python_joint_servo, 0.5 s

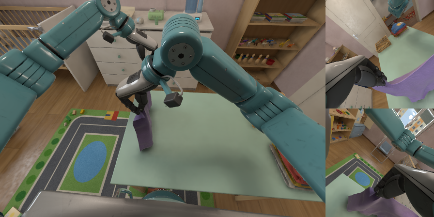R joints 74 5 -58 110 70 -88 8, 348 101 1081, 1 0 -100, 8 100 0, 0, tips 7 40 124, 18 44 123, 4 53 127. L joints 87 26 -62 69 95 -79 -36, 577 102 1080, 0 0 -100, -25 97 0, 0, tips 13 -42 125, 24 -47 125, 4 -52 127. Torso joints 326. Base. Camera 136 7 1374, 61 5 -79, 9 -100 0
right.servo_j([1.294, 0.079, -1.014, 1.921, 1.228, -1.528, 0.133])
right.gripper.move(0.000)
right.move_thumb(0.007, 0.040, 0.124)
right.move_index(0.018, 0.044, 0.123)
right.move_middle(0.004, 0.053, 0.127)
left.servo_j([1.522, 0.455, -1.082, 1.213, 1.652, -1.380, -0.620])
left.gripper.move(0.000)
left.move_thumb(0.013, -0.042, 0.125)
left.move_index(0.024, -0.047, 0.125)
left.move_middle(0.004, -0.052, 0.127)
torso.move(0.326)
base.move(0.000, 0.000, 0.000)

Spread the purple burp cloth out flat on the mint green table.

right.servo_j([1.220, 0.212, -1.001, 2.026, 1.246, -1.520, 0.094])
right.move_thumb(0.017, 0.062, 0.117)
right.move_index(0.019, 0.035, 0.119)
right.move_middle(0.005, 0.044, 0.122)
left.servo_j([1.506, 0.378, -1.142, 1.191, 1.624, -1.297, -0.585])
left.move_thumb(0.017, -0.066, 0.116)
left.move_index(0.020, -0.034, 0.118)
left.move_middle(0.005, -0.041, 0.122)
